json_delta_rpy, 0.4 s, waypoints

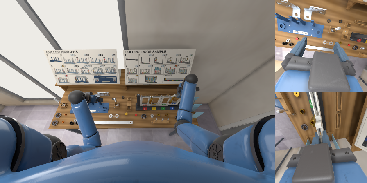R 517 -354 220, 1 0 -100, 100 0 1, 14. L 438 320 294, 39 0 -92, 0 -100 0, 94. Base. Head 0 58. Camera 99 0 956, 53 0 -85, 0 -100 0

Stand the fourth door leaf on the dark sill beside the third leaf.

{"right": {"position": {"x": 0.3, "y": 0.0, "z": -2.3}, "rotation": {"roll": 0.0, "pitch": 0.6, "yaw": 0.0}, "grip": 0.00}, "left": {"position": {"x": -0.2, "y": 0.2, "z": 0.0}}}
